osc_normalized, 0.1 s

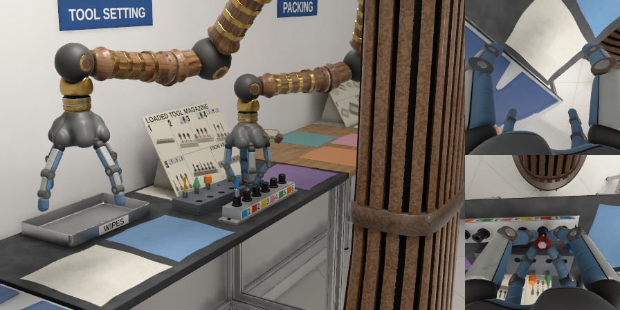R 404 -66 105, 0 0 -100, 72 69 0, 32, tips 0 -25 179, 25 0 178, 0 26 178, -26 0 179. L 438 569 231, 0 0 -100, 0 -100 0, 195, tips 0 110 179, 110 0 179, 0 -110 179, -110 0 179. Base. Camera -584 1523 648, 53 -81 -24, -84 -55 0

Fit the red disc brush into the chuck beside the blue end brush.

[0.000, -0.001, -0.010, 0.000, 0.000, 0.000, 0.83, 0.000, 0.000, 0.000, 0.000, 0.000, 0.000, 0.000, 0.000, 0.000, 0.000, 0.000, 0.000, 0.000, 0.000, 0.000, 0.000, 0.000, 0.000, -1.00, 0.000, 0.000, 0.000, 0.000, 0.000, 0.000, 0.000, 0.000, 0.000, 0.000, 0.000, 0.000, 0.000, 0.000, 0.000]
